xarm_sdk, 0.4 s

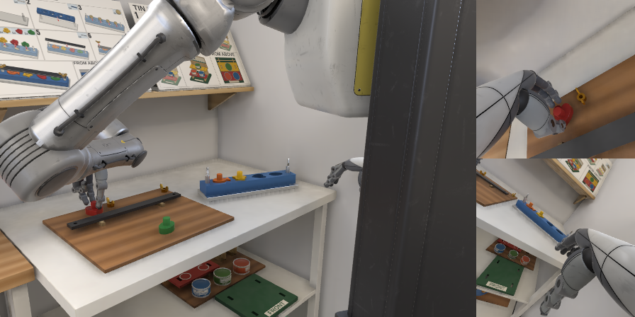R 357 -159 62, 31 12 -94, 88 33 34, 104, tips 9 -10 133, 25 112 135, 7 113 135, -11 113 131. L 515 503 46, 1 0 -100, -82 -57 0, 34, tips 14 -26 134, 26 -75 135, 7 -76 135, -11 -44 71. Base. Camera -485 400 415, 93 -27 -25, -28 -96 2
right.set_servo_cartesian([357.1, -158.9, 61.7, 160.4, 0.0, 110.2])
right.set_gripper_position(850)
right.move_thumb(8.8, -10.0, 133.1)
right.move_index(24.9, 112.3, 134.9)
right.move_middle(6.5, 112.7, 135.3)
right.move_ring(-11.4, 113.1, 131.3)
left.set_servo_cartesian([514.9, 502.9, 46.3, -179.8, -0.2, -55.1])
left.set_gripper_position(276)
left.move_thumb(14.5, -25.7, 134.2)
left.move_index(25.7, -75.4, 135.3)
left.move_middle(7.0, -75.6, 135.3)
left.move_ring(-10.7, -43.7, 70.8)
base.move(0.0, 0.0, 0.0)

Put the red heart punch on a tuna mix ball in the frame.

right.move_index(24.9, 112.2, 134.9)
right.move_middle(6.5, 112.7, 135.4)
right.move_ring(-11.4, 113.0, 131.4)
left.set_gripper_position(188)
left.move_thumb(15.6, -31.6, 134.2)
left.move_index(25.7, -70.4, 135.3)
left.move_middle(6.9, -69.4, 135.3)
left.move_ring(-10.8, -44.1, 70.2)
